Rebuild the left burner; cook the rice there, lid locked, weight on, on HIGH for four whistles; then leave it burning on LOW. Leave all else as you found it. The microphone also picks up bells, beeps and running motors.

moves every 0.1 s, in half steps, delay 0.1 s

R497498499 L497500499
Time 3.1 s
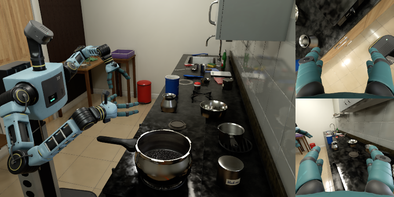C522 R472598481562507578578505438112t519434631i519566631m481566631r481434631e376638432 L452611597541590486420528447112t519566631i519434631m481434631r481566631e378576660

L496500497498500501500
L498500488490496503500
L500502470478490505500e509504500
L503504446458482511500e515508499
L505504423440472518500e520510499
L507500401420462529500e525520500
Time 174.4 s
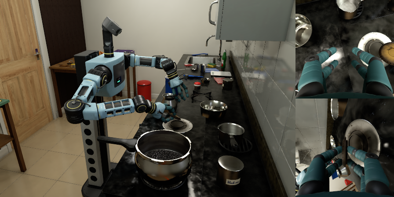C522 R530636528575550544457587475007t518489630i519512629m481511629r481489630e414609488 L552628569542588476450500413035t519525632i519473632m481476631r481525631e523594657

R526518520 Li500502500
R520514517
R515508515
R507504510
hold
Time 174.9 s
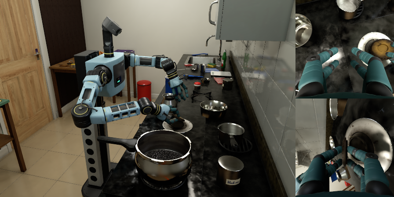C522 R536640531575550544457587475007t518489630i519512629m481511629r481489630e420616489 L552628569542588476450500413030t519523631i519477631m481477631r481523631e523594658

hold
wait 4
L498498505
hold
hold
L499500503
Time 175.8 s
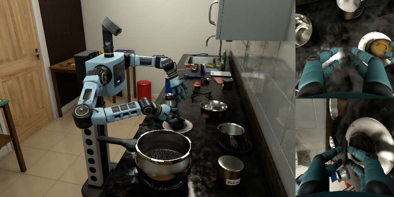C522 R537641532575550544457587475007t518489630i519512629m481511629r481489630e421617490 L552628569542588476450500413030t519523631i519477631m481477631r481523631e523594658

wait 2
R496502502t500525485i500465475m500462470r500541466 L506500528498492501500
R496506500t500526484i500463473m500460468r500542464 L513500559498484501500
R497510499 L525500595499476503500
R498512501498500501500t500521489i500471482m500468478r500535475 L530502617500470504500
Rt500507497i500489495m500488494r500513494 L536504628500466504500e498504590
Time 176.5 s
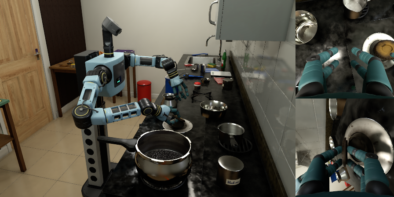C522 R537642531575549544457587476006t518489630i519511629m481511629r481489630e421617490 L554628577543588479456499410030t519523631i519477631m481477631r481523631e523595664

R496504502t500499500i500501500m500501500r500499500 L537504634502464504500e492500592
Rt500497500i500503500m500503500r500497500 L537504634502464504500e488498588
Rt500496500i500504500m500503500r500496500 L537502634503464505500
Ri500502500 L537504634503464505500
R499496503 L537504634503464505500
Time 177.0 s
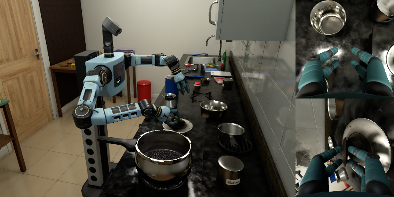C522 R537643531575550543457587475012t518486630i519515630m481515630r481486631e420618490 L561629601545589488477499403030t519523631i519477631m481477631r481523631e522596683

R499496503 L537504634502462504500
R496498502 L539504633502462504500e469498573
R493502499499500503500i500499499 L539504633502464504500e467492570
R489504497497500504500 L539504633502464504500
R486506494497500506500 L537506630500464504500
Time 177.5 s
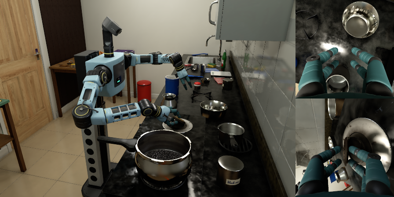C522 R536643531575550543457587475017t518484630i519517630m481516630r481484631e420617490 L569630629543590500503499400030t519523631i519477631m481477631r481523631e515596699

R486506494495500507500 L537510625500466504500
R486506494495500507500 L537528614502470504500
R487506493493500508500 L539546599501476502500
R487508493494500510500 L541562587501478502500
R488508495494500510500 L540568581501480502500
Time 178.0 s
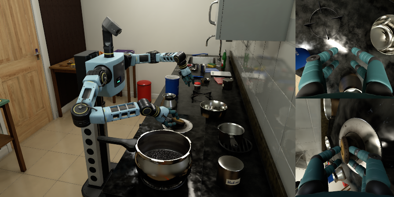C522 R534645530572555542453584473017t518484630i519517629m481516630r481484631e419615489 L577633655539592510527499404030t519523631i519477631m481477631r481523631e509596709

R489508497496500509500 L540570581501480502500e489510510
R489508497497500506500i500498500 L539570579500480500500
R492506497 L539570579498482501500
R492506497499500503500 L538570577498482501500
R492504497 L535562570498484501500
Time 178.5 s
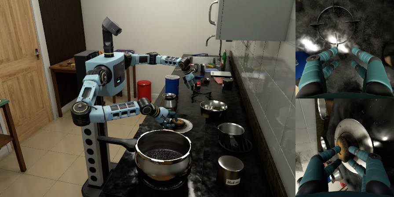C522 R532647529569561540447579470016t518484630i519516629m481516630r481484631e419613488 L587649674535592516542500409030t519523631i519477631m481477631r481523631e506599712

R492502497t500499500r500499500 L528550558500486500500
R486496494 L517532536
R481488490
R475470486t500499500i500500501m500501500r500499500
R472452485i500502501m500502501r500498500
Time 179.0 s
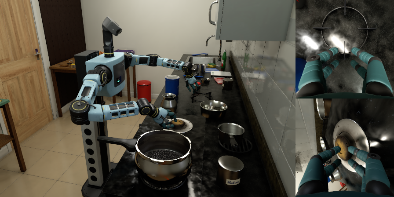C522 R531647528568561540447579470016t518483630i519515629m481516630r481483631e418610487 L592659685532593518550500413030t519523631i519477631m481477631r481523631e507602711

R473442487500498500500t500498500i500503501e491362482
R477446492t500499501i500503501m500502501e504330491
R485462492t500499501e509364500
R491480496e509428504
R495492498500500500500e501480502
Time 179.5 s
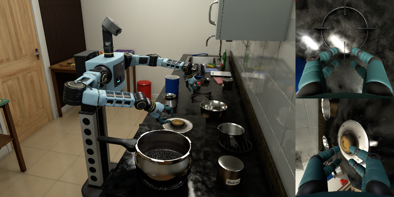C522 R526637525568561540447579469021t518481631i519518631m481518631r481482631e416583485 L592659685533593519550500413030t519523631i519477631m481477631r481523631e507602711

hold
hold
R496500500
hold
hold
L499498498
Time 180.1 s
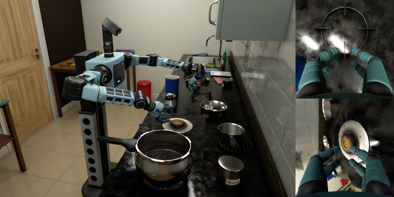C522 R525636525568561540447579469021t518481631i519518631m481518631r481481631e416581485 L592659685533593519550500413030t519523631i519477631m481477631r481523631e507602711

hold
Rm500501500
hold
hold
R486480496t500491499i500510500m500509500r500490500 L500510504
R476464488497498499500 L504522507499498503500
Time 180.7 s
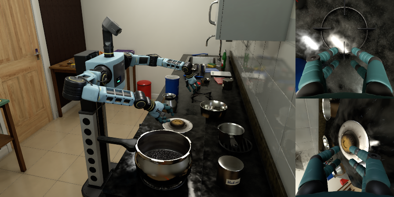C522 R525637525568561540447579469022t518481631i519519631m481519631r481481631e416581485 L592659685533593519550500413030t519523631i519477631m481477631r481523631e507602710

R466450479488494499500t500493500 L508538511
R464452474481490499500r500497500 L509546513497500504500
R467462472472482499500i500501500 L507550510
R472472472466478500500 L504546507
R476480472462476500500 L502542504
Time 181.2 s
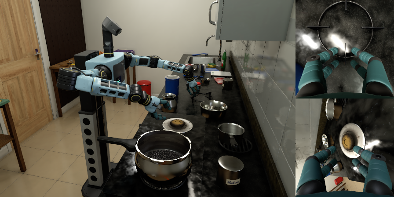C522 R520629521567564538449576460040t518472631i519528631m481527631r481472631e411571488 L594667687530594518550500414030t519523631i519477631m481477631r481523631e508605708

R477484474462474500500 L500538500500500500500t500494500i500505500m500505500r500495500
R478484475461474498500 L498528501
R478484475461474498500 L498518501t500494500i500505500m500505500r500494500
R476484476461476498500 Lt500494500i500505500m500505500r500494500
R475484475462476500500 L497504499t500494500i500505500m500505500r500494500
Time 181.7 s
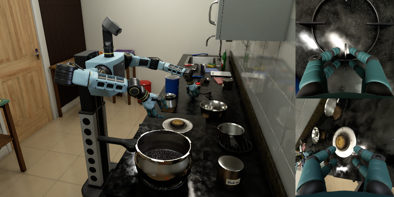C522 R515625515560574529461559429040t518472631i519528631m481528631r481472631e408567491 L595674687530594518550500414019t519517632i519482631m481482631r481518631e508608706

R475484475462474500500 Lt500494500i500505500m500505500r500494500
R478484475461474498500 Lt500494500i500505500m500505500r500494500
R479486477461474498500 Lt500494500i500505500m500505500r500494500
R479484477461476498500 Lt500499500i500505500m500505500r500494500
R476484476460476501500 Lt500500499i500505500m500505500r500494500
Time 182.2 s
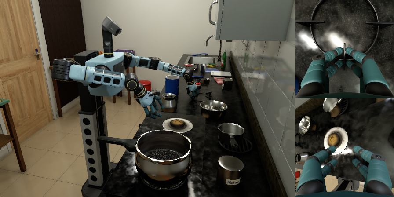C522 R510622509557580518477536410040t518472631i519528631m481528631r481472631e404562493 L595674686530594518550500413004t519509632i519489631m481488631r481511632e509608706

R476484476462476500500 Lt500498499i500501500m500501500
R478486475461474498500 Lt500485493i500517491m500518491r500482490
R479486477461474498500 Lt500474485i500533477m500534477r500466476
R482486483466478500500 Lt500468478i500542464m500543463r500459463
R484488486475484500500 Lm500542464r500460465
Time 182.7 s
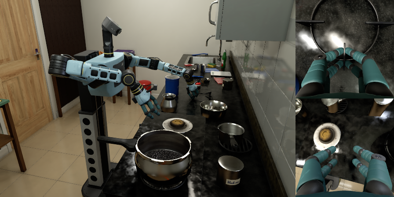C522 R507620504556583506493512401040t518472631i519528631m481528631r481472631e401559497 L595674687530594518550500414000t519507631i519491631m481491631r481507631e509608706

R489494492484490499500 Lt500470479
R494498497493496499500 L498498501m500541465
L498492501
L498482501
L498468501
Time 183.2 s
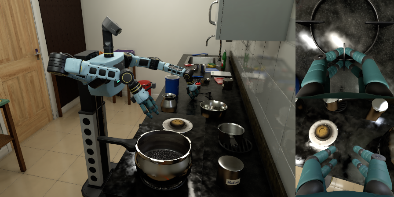C522 R505618502556583500501500400040t518472631i519528631m481528631r481472631e399557499 L594674687530594518550500413000t519506630i519491631m481491631r481506631e509608706

L498454501
L498442501e500476509
L498434501
L497440499
L497450499
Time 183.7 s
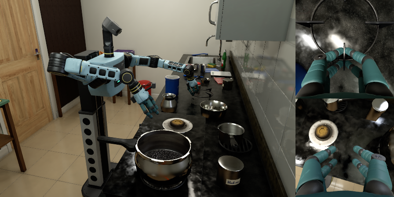C522 R505618502556583500500500400040t518472631i519528631m481528631r481472631e399557499 L595664687530594517550500414000t519506630i519491631m481491631r481506630e508604708

hold
L498484501
hold
hold
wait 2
L497496499501500497500
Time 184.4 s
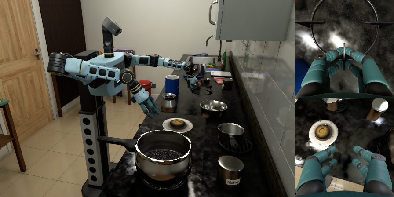C522 R505618502556583500500500400040t518472631i519528631m481528631r481472631e399557499 L595660687530594517550500414000t519506630i519491631m481491631r481506630e508602709

R496500497
hold
Lt500471480i500541464m500541464
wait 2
L496486493501502497500
L494474485501504497500
L489450470501508497500
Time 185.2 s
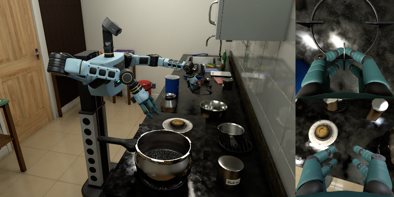C522 R505618502556583500500500400040t518472631i519528631m481528631r481472631e399557499 L594659686530594517550500413000t519506630i519491631m481491631r481506631e508602709

L486432456502512499500
L480412441502518499500
L475402427502522499500
L470406417501526497500e510472493
L462420407501530497500e511476490
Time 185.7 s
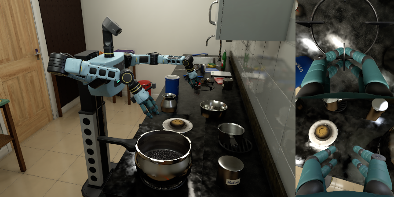C522 R505618502556583500500500400040t518472631i519528631m481528631r481472631e399557499 L591644676533593514540500408000t519506630i519491631m481491631r481506631e509599709

L451444399501536497500e509484491
L442464390500540500500e512492485
L436482382500542500500e513500482
L432490380500544500500e516504475
L431496378499544498500e520504469
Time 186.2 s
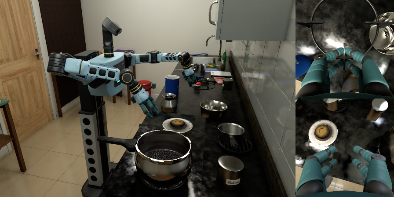C522 R505618502556583500500500400040t518472631i519528631m481528631r481472631e399557499 L583635656536593507518500402000t519506630i519491631m481491631r481506631e511596707

L430498376499546498500e521504466
L428498377500546500500
L428498377500546500500
L431496378500544500500t500471481i500541463
L431496378497544499500
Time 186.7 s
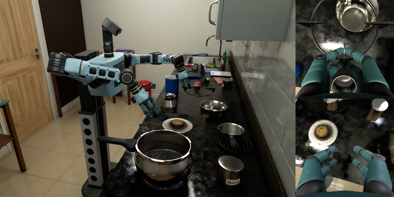C522 R505618501556583500500500400040t518472631i519528631m481528631r481472631e399557499 L569634630536593496486501401000t519506630i519491631m481491631r481506630e515597700

L432496380497544499500e525504437
L430496381497544499500e524500431
L430496381499544498500e523498424
L432496380499544498500e521498423
L432496380499546498500e517500416
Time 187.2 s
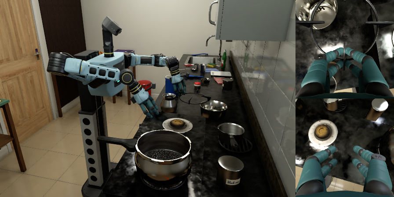C522 R505618501556583500500500400040t518472631i519528631m481528631r481472631e399557499 L554634601532593484453501412000t519506630i519491631m481491631r481506630e521597686

L432496380497544499500e512500412
L430496381497544499500e507502410
L434496383497544499500e502498410
L438500388497542499500e497500409
L444506394497538499500e493498413
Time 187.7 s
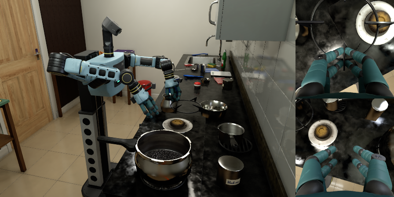C522 R505618501556583500500500400040t518472631i519528631m481528631r481472631e399557499 L541634578526593475429501429000t519506630i519491631m481491631r481506630e523597667

L454516404497530499500
L461526414497524499500
L472532429497516499500
L480532445496512497500
L487526462496508497500
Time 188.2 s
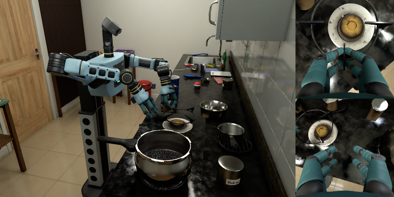C522 R505618501556583500500500400040t518472631i519528631m481528631r481472631e399557499 L532638557519594471416500446000t519506630i519491631m481491631r481506630e521598649

L491518475
L496510488497502499500t500472482
hold
hold
hold
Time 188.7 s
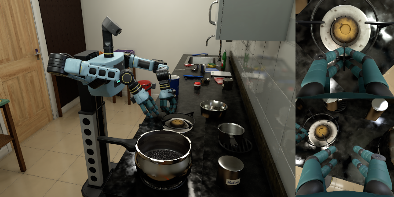C522 R505618501556583500500500400040t518472631i519528631m481528631r481472631e399557499 L530642551518593469414501450000t519507630i519491631m481491631r481506630e519600644

L499498503497500499500
hold
L497500504
L497504504497500499500
L496512505
L496518505
L496522505
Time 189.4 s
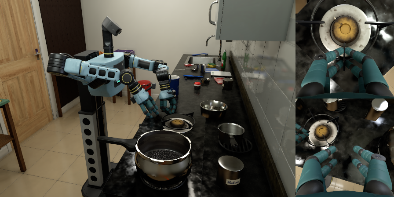C522 R505618501556583500500500400040t518472631i519528631m481528631r481472631e399557499 L530643551518593468414500450000t519507630i519491630m481491631r481506630e519601645

L497520504
L497516504
L499514503
L497512504
L497508504
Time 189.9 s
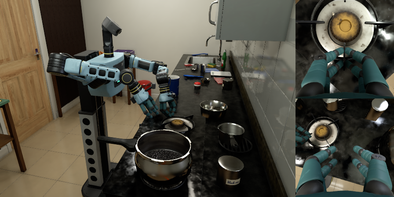C522 R505618501556583500500500400040t518472631i519528631m481528631r481472631e399557499 L530648551518593468414500450000t519507630i519491630m481491631r481506630e519603645

L496506502500500500500t500485493i500525485m500525486r500477486
Lt500501500i500501500m500501500r500500501
Lt500502500i500498500m500498500r500502500
Lt500504500i500496500m500496500r500504500
Lt500511499i500491499m500490499r500512499
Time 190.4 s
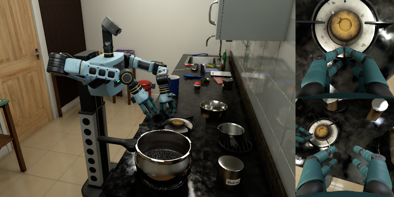C522 R504618501556583500500500400040t518472631i519528631m481528631r481472631e399557499 L530649551518593469414500450003t519509631i519489631m481489631r481508631e519603645

Lt500512500i500488499m500487500r500515500
L499502503i500492500m500486500r500516500
Li500497500r500509500
Lm500499500r500501500
Lm500503500
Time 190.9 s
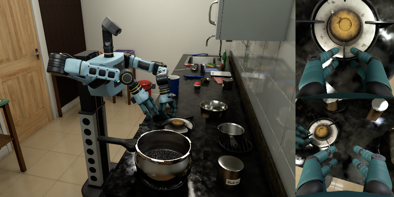C522 R505619501556583500500500400040t518472631i519528631m481528631r481472631e399557499 L530650551518593469414500450026t519521631i519479631m481475631r481524630e519604645

hold
Lm500503500r500498500
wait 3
L499498503
L499490503t500507500i500493500m500493500r500507500
L499476503r500507500
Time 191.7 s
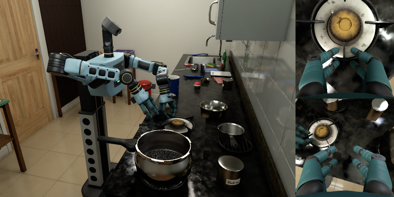C522 R505618501556583500500500400040t518472631i519528631m481528631r481472631e399557499 L530650551518593469414500450026t519521631i519479631m481479630r481521630e519604645

L499458503r500506500
L497444504e503472494
L498442501e503466494
L498450501
L499464503
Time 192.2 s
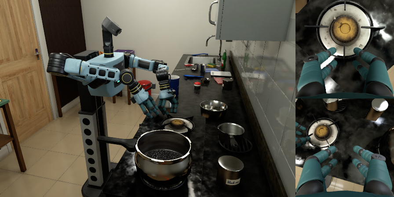C522 R505618501556583500500500400040t518472631i519528631m481528631r481472631e399557499 L530642551518593468414500450040t519528631i519472631m481472631r481528630e519600645

hold
hold
hold
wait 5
R498496501 L499496503
R498488501e502488499 L499490503e500492500
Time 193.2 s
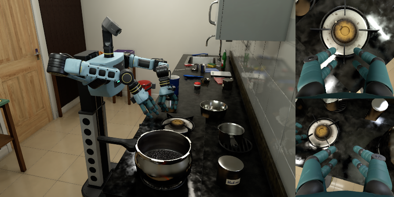C522 R505618501556583500500500400040t518472631i519528631m481528631r481472631e399557499 L530637551518593469414500450040t519528631i519472631m481472631r481528630e520597645

R499476503e502476499 L499478503e500480500
R497464504e504462498 L497464504e500466500
R497452504e504452498 L497452504e500454500
R497440504e502446499 L497440504e499444498
R497432504e500446500 L499432503e499440498
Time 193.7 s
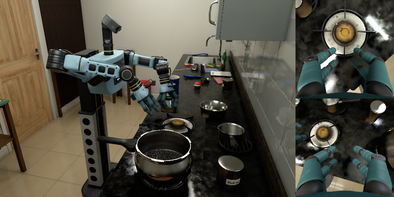C522 R505614501556583500500500400040t518472631i519528631m481528631r481472631e399552499 L530633551518593468414500450040t519528631i519472631m481472631r481528630e520593645

R499436503e502448499 L499436503e499442498
R498440501e501450497 L499440503e499446498
R499444503e504448498 L499444503e499446498
R497444504e502448499 L499444503e499446498
R497446504e502448499 L497448504e499448498
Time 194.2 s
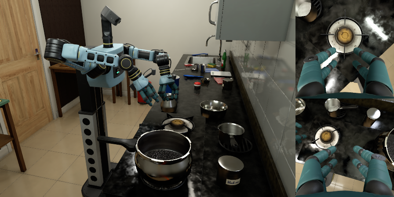C522 R505602501556583500500500400040t518472631i519528631m481528631r481472631e398541499 L530621551518593469414500450040t519528631i519472631m481472631r481528630e520581645

R497446504e501448497 L497446504e499448498
R497444504e503446496 L497444504e499446498
R499442503e504444498 L499442503e499444498
R499446503e504446498 L499446503e499446498
R499446503e504448498 L499446503e499446498
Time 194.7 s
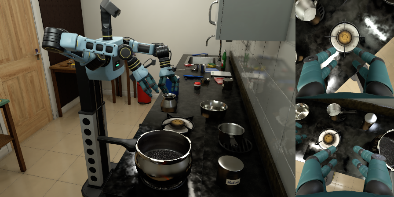C522 R505590501556583500500500400040t518472631i519528631m481528631r481472631e398529499 L530609552518593469414500450040t519528631i519472631m481472631r481528630e520569645

R497446504e502450499 L497446504e499448498
R497446504e502450499 L497446504e499448498
R496448502e502450499 L497448504e499450498
R497448504e503450496 L499448503e499450498
R497444504e503448496 L499446503e499446498
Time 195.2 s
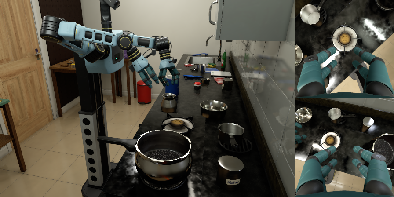C522 R505579501556583500500500400040t518472631i519528631m481528631r481472631e398518499 L530598552518593469414500450040t519528631i519472631m481472631r481528630e520558645

R497444504e503446496 L498444501e499444498
R499446503e504444498 L496446502e499444498
R499456503e505446497 L497456504e500450500
R497468504e505458497 L497468504e500464500
R497482504e504476498 Le500480500
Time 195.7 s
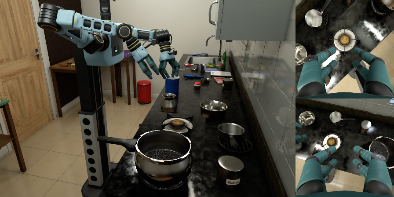C522 R505567501556583500500500400040t518472631i519528631m481528631r481472631e398507499 L530586551518593468414500450040t519528631i519472631m481472631r481528630e520547645

hold
hold
hold
hold
B500499500
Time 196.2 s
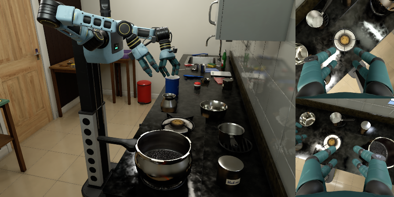C522 R505565501556583500500500400040t518472631i519528631m481528631r481472631e399504499 L530584551518593468414500450040t519528631i519472631m481472631r481528630e520544645

B500494500
B499487500
L497498499 B498479500
B498472500
B498465500
